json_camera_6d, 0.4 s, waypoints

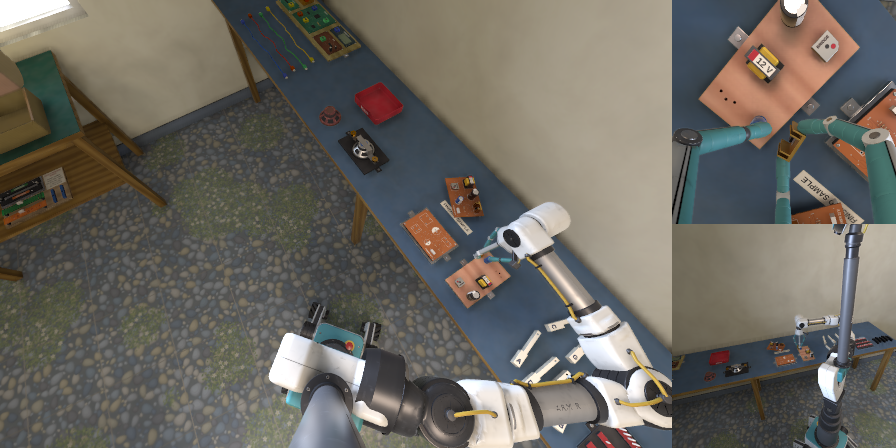R 508 102 952, 1 37 93, -71 -65 26, 34, tips 0 -22 200, 22 11 200, -22 11 200. Base. Camera 1005, -1 -37 -93
{"arm": {"position": [0.508, 0.102, 0.952], "rotation": [-0.700, 0.664, -0.262, -0.714, -0.648, 0.264], "gripper": 0.034, "thumb": [0.000, -0.022, 0.200], "index": [0.022, 0.011, 0.200], "middle": [-0.022, 0.011, 0.200]}, "base": [0.000, 0.000, 0.000]}

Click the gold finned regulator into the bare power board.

{"arm": {"position": [0.461, 0.079, 0.961], "rotation": [-1.000, 0.014, -0.001, -0.013, -0.928, 0.373], "gripper": 0.020, "thumb": [0.000, -0.022, 0.200], "index": [0.008, 0.010, 0.196], "middle": [-0.008, 0.009, 0.197]}, "base": [0.000, 0.000, 0.000]}
